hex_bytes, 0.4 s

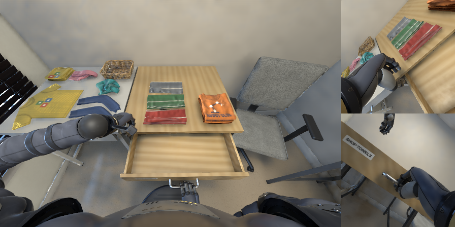R 61 705 82, -13 60 79, -12 -80 59, 0, tips 14 49 121, 21 54 125, 4 49 122, -11 48 120, -25 56 109. L -188 484 279, 0 100 0, -15 0 -99, 29, tips 15 -25 124, 21 -69 125, 4 -69 126, -12 -69 122, -27 -71 109. Base. Head 0 52. Camera 1406, 0 79 61, 100 0 0

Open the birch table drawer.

8127B879B78F8077E4FFF7ED8017FA7F880E8098008008008008008007F78147FC800800800800800800B3B800800800800800800800800800800800800800800800800800800800800
